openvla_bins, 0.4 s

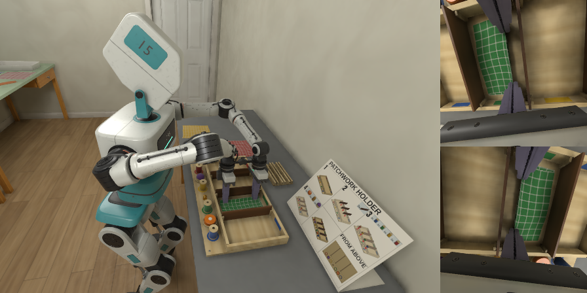R 24 254 1071, -3 91 42, 22 41 -88, 2. L 170 245 1105, -4 91 42, -22 -42 88, 2. Base. Camera 803, 7 -84 -53

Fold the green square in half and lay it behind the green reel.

128 128 128 128 128 128 30 128 128 128 128 128 128 30 128 128 128
